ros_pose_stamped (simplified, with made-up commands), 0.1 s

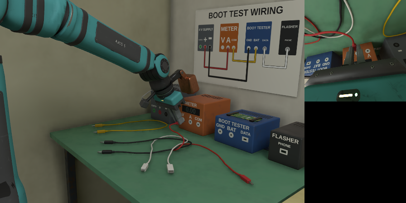R 609 262 58, 48 11 -87, -23 97 0, 9. Camera 153 -617 344, 36 91 -22, 93 -37 0
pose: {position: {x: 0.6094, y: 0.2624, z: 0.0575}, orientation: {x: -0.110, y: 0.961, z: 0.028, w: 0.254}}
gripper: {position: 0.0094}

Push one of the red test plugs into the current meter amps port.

pose: {position: {x: 0.6182, y: 0.2661, z: 0.0501}, orientation: {x: -0.130, y: 0.958, z: 0.033, w: 0.253}}
gripper: {position: 0.0004}
